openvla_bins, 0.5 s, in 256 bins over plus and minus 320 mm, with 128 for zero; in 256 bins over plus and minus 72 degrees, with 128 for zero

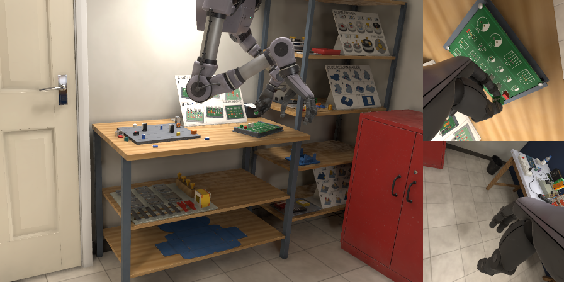R 271 -78 1366, -27 93 26, 93 32 -17, 60, tips 15 9 125, 24 84 126, 5 84 125, -14 85 122, -36 84 110. L 244 -158 2248, -71 59 -38, -12 -64 -76, 0, tips 15 -36 124, 21 -56 125, 5 -45 63, -12 -43 55, -28 -41 51. Base. Camera 564, 6 -96 -27

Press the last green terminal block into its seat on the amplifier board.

128 128 128 128 128 128 160 128 128 128 128 128 128 128 128 128 128 128 128 128 128 128 138 129 149 181 64 116 0 128 128 128 128 128 128 128 128 128 128 128 128 128 128 128 128 128 128
